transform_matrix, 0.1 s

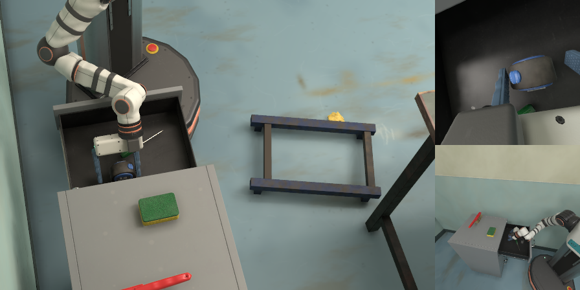R 387 -389 32, 50 -36 -79, -58 -81 0, 96. Camera 1008 -1023 1834, -25 42 -87, 75 65 10
matrix: 0.642 -0.580 0.501 0.387 -0.457 -0.814 -0.358 -0.389 0.616 0.001 -0.788 0.032; gripper: 0.096

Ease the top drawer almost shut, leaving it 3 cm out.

matrix: 0.642 -0.581 0.501 0.389 -0.457 -0.814 -0.358 -0.387 0.616 0.001 -0.788 0.033
